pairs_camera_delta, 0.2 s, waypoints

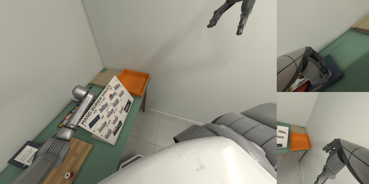R 373 -281 402, 0 66 76, -45 -68 59, 104, tips 9 -10 133, 25 112 135, 7 113 135, -11 113 131. L -478 94 800, 1 65 76, 94 25 -23, 29, tips 15 -28 134, 26 -73 135, 7 -73 135, -11 -43 71. Base. Camera 736, 0 -65 -76

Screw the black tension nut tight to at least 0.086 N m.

R: position x=-1 y=+0 z=-1 | L: position x=-1 y=+0 z=-1 rotation rx=+0.0 ry=-1.7 rz=-0.4 grip=-1 thumb thumb_x=+0 thumb_y=+0 thumb_z=+0 index index_x=+1 index_y=+0 index_z=+0 ring ring_x=+0 ring_y=+0 ring_z=+0 | base forward=+0 left=+0 turn_left=+0.0
